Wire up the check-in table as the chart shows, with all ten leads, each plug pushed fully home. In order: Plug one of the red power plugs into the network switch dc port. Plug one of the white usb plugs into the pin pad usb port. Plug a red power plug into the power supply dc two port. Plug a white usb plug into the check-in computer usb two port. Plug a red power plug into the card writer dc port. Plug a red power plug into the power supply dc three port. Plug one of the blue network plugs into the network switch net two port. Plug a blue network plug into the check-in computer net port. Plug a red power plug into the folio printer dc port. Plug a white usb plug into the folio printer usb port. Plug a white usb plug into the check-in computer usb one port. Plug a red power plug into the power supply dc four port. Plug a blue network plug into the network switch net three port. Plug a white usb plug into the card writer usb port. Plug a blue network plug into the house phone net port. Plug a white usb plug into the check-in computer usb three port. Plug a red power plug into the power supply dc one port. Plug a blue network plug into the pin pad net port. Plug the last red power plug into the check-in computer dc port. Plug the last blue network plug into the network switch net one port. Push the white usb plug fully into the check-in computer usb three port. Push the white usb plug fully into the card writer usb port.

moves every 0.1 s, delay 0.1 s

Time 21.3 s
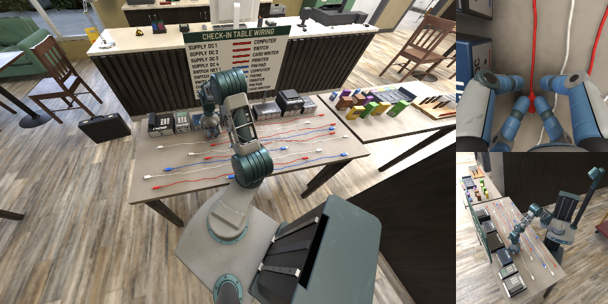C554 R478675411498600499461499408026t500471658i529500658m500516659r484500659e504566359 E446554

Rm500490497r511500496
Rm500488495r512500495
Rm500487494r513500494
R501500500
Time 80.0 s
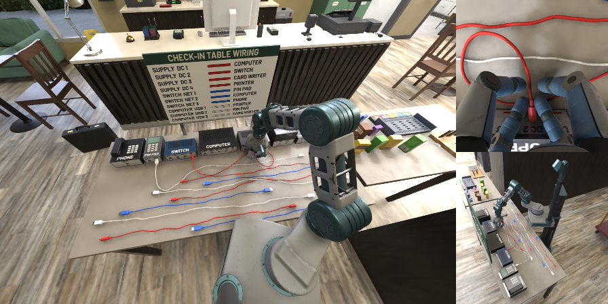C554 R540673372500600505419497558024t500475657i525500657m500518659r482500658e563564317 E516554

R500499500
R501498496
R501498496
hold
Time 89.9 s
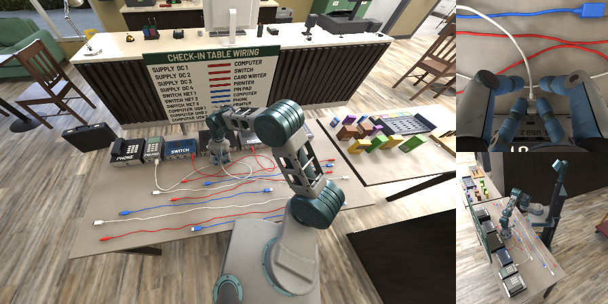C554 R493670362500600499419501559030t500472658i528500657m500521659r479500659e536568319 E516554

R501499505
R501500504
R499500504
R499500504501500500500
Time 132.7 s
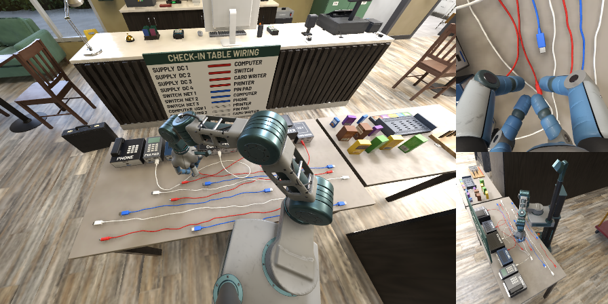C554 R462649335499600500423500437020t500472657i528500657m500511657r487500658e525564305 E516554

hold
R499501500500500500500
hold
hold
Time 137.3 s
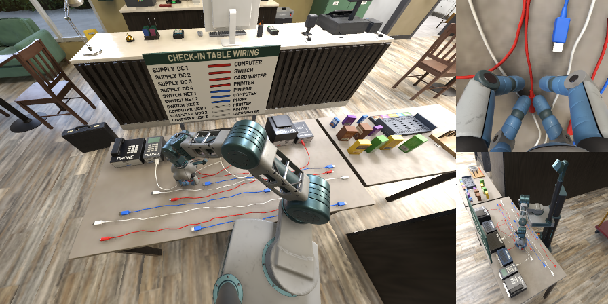C554 R454674332498600500449499414023t500472657i528500657m500514659r484500660e514575308 E516554

Rm500488495r513500494
Rm500488494
R500497500m500489494
R501492500
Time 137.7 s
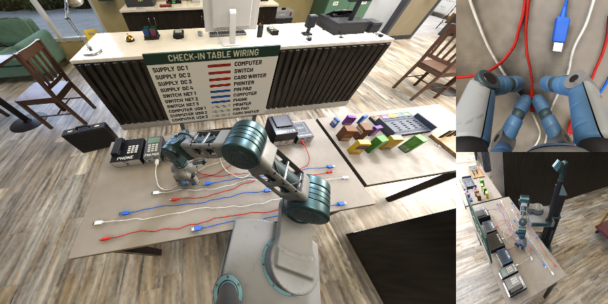C554 R454673332498600499449499414022t500472657i528500657m500513659r486500659e514574308 E516554

R501485500500502500500
R503480500500503500500
R505476501500506500500
R508472501500510499500
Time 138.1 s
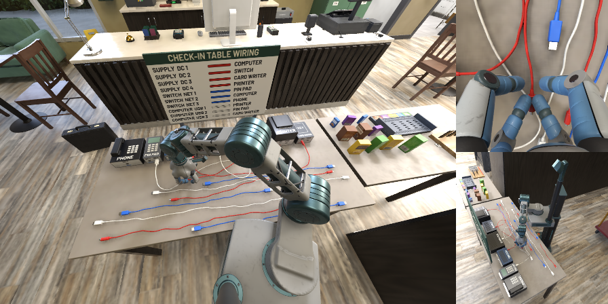C554 R456665332498600500443499418023t500472657i528500657m500514659r486500659e517570307 E516554

R511466502500513499500
R514463503500515499500
R521462505500517499500
R529463507500518499500
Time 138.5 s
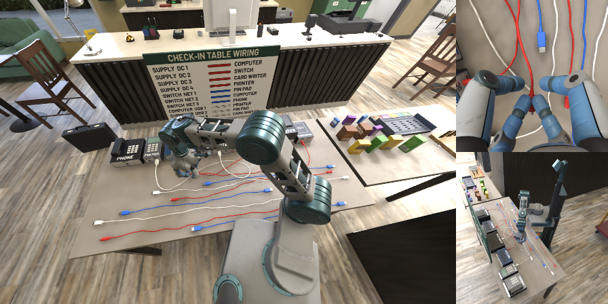C554 R462651333499600500428500430023t500472657i528500657m500514659r486500659e525563304 E516554

R541471511500520499500e535488495
R550481515499522499500
R557492517499524499500
R559500517499524498500
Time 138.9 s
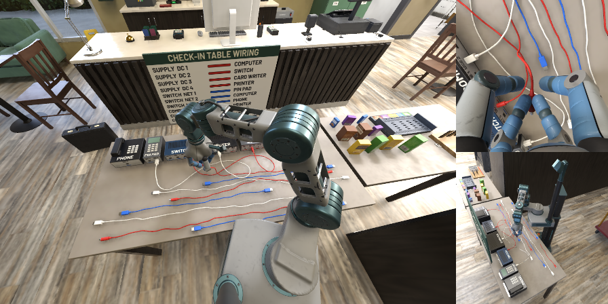C554 R482642339500600500410500457023t500472657i528500657m500514659r486500659e541558302 E516554

R560504517499524498500
R561505518499524499500
R561506518499524499500
R560507518499524499500
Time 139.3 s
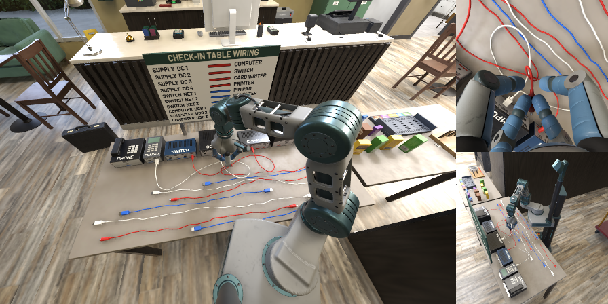C554 R507644346501600499400501491023t500472657i528500657m500514659r486500659e556555300 E516554

R558511517499524498500
R557517517499524498500
R554524517499524499500
R551529516500523499500
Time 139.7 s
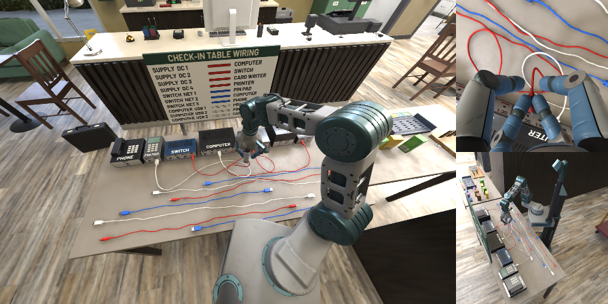C554 R532651353502600496404502527023t500472657i528500657m500514659r486500659e566555301 E516554

R546531514500522499500
R540529514500520500500
R531526515499518500500
R521522517499515500500e507516516
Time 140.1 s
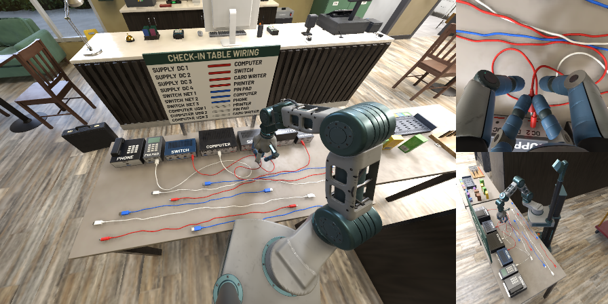C554 R550665360500600494417504556023t500472657i528500657m500514659r486500659e570559307 E516554

R509516520500509499500e500514517
R501510522501504499500e495512518
R496506521
R497505515
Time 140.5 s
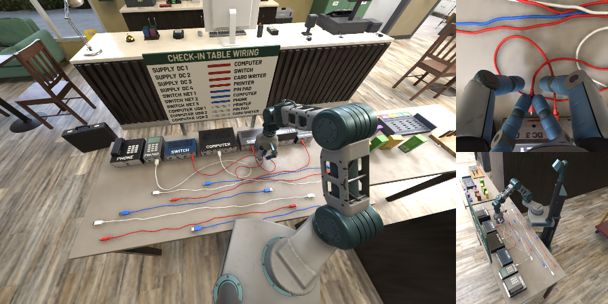C554 R551669369501600494421504561023t500472657i528500657m500514659r486500659e570565314 E516554

R499502507
hold
hold
R500500500
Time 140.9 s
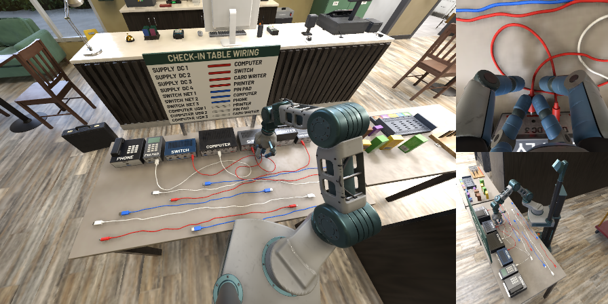C554 R550670370501600495421504561023t500472657i528500657m500514659r486500659e569566316 E516554

hold
R499500503500497500500
R498499506500495500500
R498499507
R499500505
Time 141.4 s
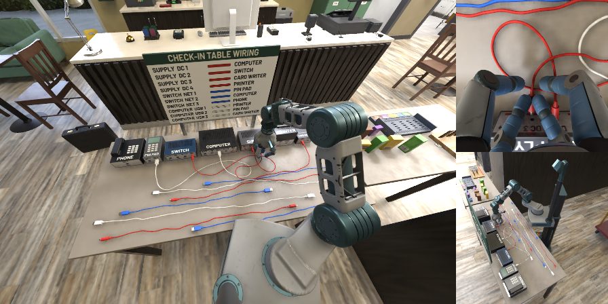C554 R550670372501600495418504558023t500472657i528500657m500514659r486500659e569566317 E516554

R499500504
R499500504
R499500503
R500500503
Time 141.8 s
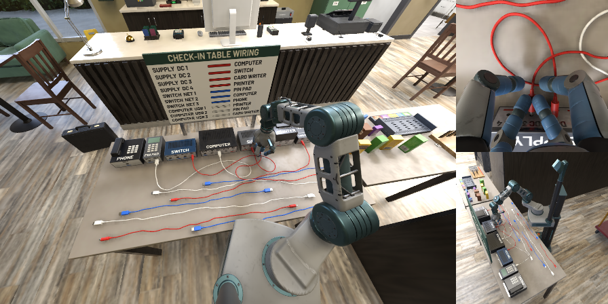C554 R549670373501600495418504558023t500472657i528500657m500514659r486500659e568567318 E516554

R500500503
R500500503
R500499504
R500499504
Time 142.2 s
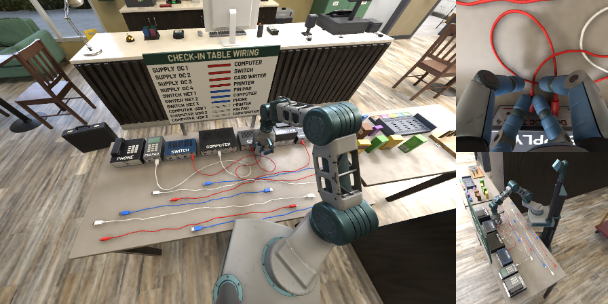C554 R550670374501600495418504558023t500472657i528500657m500514659r486500659e568568319 E516554

Rm500497498r503500498
Rm500496497r504500497
hold
Rm500494496r505500496
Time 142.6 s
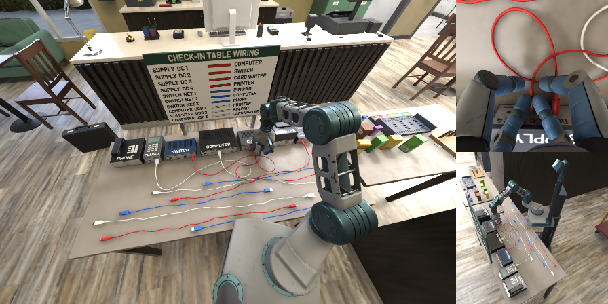C554 R550670375501600495418504558023t500472657i528500657m500514658r486500659e568568319 E516554

Rm500495497r505500497
Rm500498499r502500499
R500500499t500499500i501500500m500501501r499500501
R500500497m500502501r498500501
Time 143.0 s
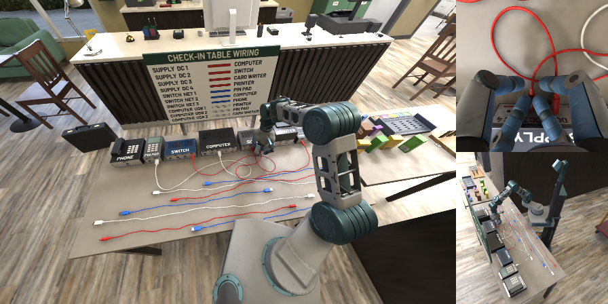C554 R550670375501600495418504558023t500472657i528500657m500514658r486500658e568568319 E516554

R501500494t500502500i498500500m500502500
R502501492t500504500i497500500
R502502490499501500500i497500500m500502500r498500500
R502504491497501500500m500507500r493500500
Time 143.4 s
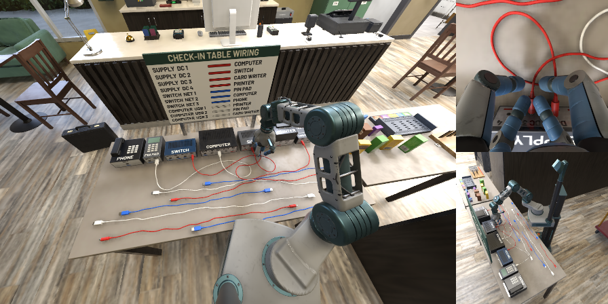C554 R550670372501600495419504558023t500475657i526500657m500516658r484500659e569566317 E516554

R501506494495501500500m500510499r490500499
R500507498494500499500m500508499r492500499
R500507500495500499500
Rm500501500
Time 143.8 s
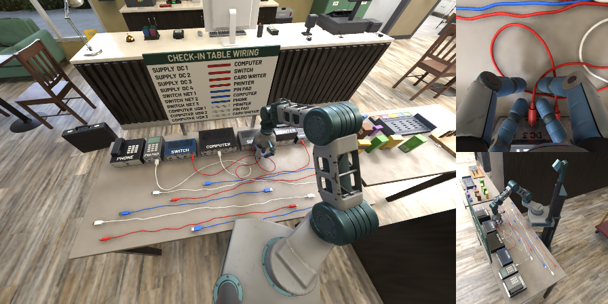C554 R550672370502599488419509558031t500475657i525500657m500525658r475500658e568569321 E516554

R500502500499500500500
R500500500
hold
Rm500494501r499500500
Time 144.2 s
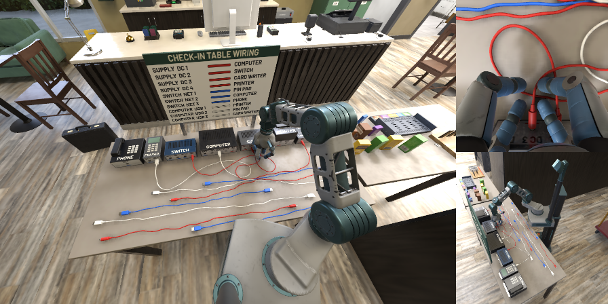C554 R550673370502599487419510558031t500475657i525500657m500525658r475500658e568569321 E516554

Rr506500500
Rm500494500
Rm500494500
Rm500494500r506500500
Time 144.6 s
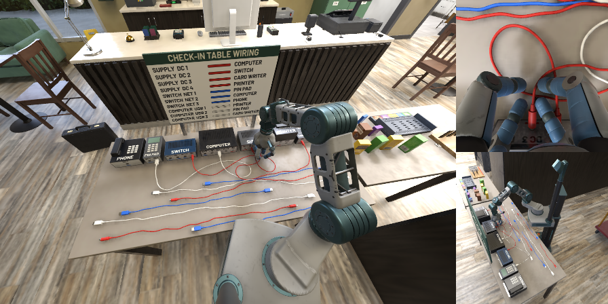C554 R550673370502599487419510558025t500475657i525500657m500519658r479500658e568569321 E516554

Rm500494500r506500500
Rm500493499r506500500
Rm500494499r506500500
Rm500494498r506500500
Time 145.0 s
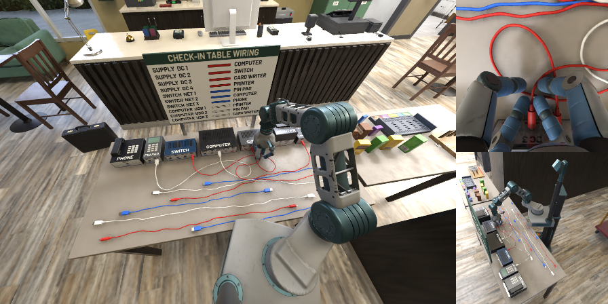C554 R550673370502599487419509558020t500475657i525500657m500514659r484500659e568569321 E516554

Rm500490496
Rm500489495r506500499
Rm500488494r508500498
Rm500487493r510500496
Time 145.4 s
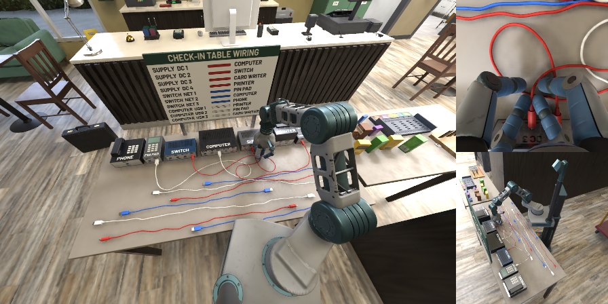C554 R550673370502599487419509558019t500475657i525500657m500513659r486500660e568569321 E516554

Rm500487493r513500494
R500499500m500487493
R499497502
R499496502502500500500
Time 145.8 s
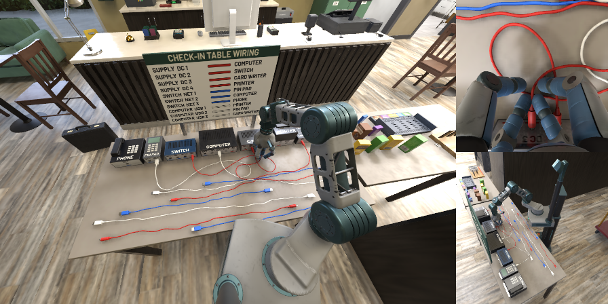C554 R550672370502599486419510558018t500475657i525500657m500512658r488500660e567569321 E516554

R500497503505500501500m500497499r504500497
R500498504508500501500m500495498
R500500505511500502500m500492497
R498500506512500502500m500490495r507500496
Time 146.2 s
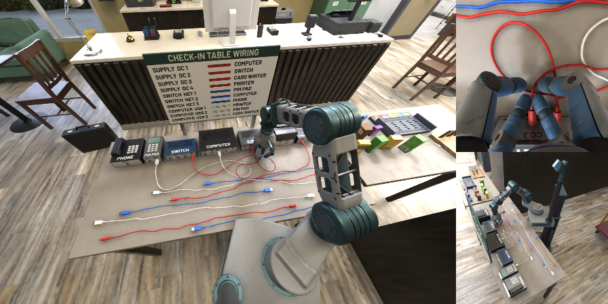C554 R550672371501600496419503559018t500475657i525500657m500512659r487500659e569567317 E516554

R498500507511500502500m500488494r509500495
R498501509m500487493r512500494
R498501510504500501500
R498501509
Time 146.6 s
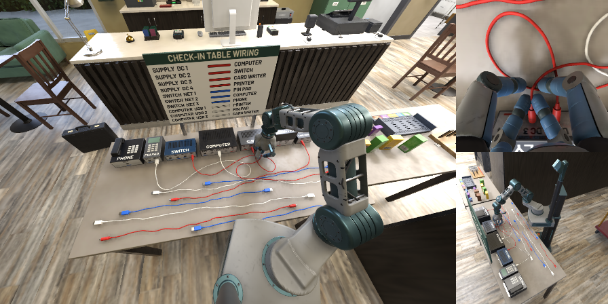C554 R550673372499600504419497559017t500475657i525500657m500511658r487500659e569565315 E516554

R498500508
R499499505
R500498500
R501497499
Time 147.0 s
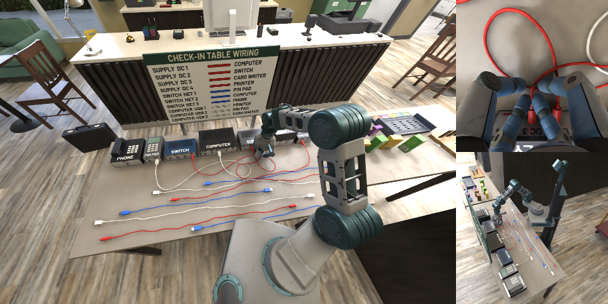C554 R550673372499600506419496559016t500475657i525500657m500511658r487500659e570565314 E516554

hold
R500499500
hold
Rt500502500i497500500m500504500r498500499
Rt500497500i503500500m500521499r482500498
